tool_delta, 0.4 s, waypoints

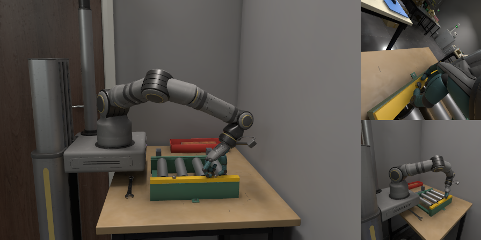R 121 391 920, 0 100 0, -91 0 -40, 15, tips 14 20 91, 14 59 91, 6 36 62. Base. Camera 465, 0 21 98, 100 -1 0

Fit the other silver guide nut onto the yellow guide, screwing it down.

R502501499500499379501t500500500i501500501m500500500 B500500500
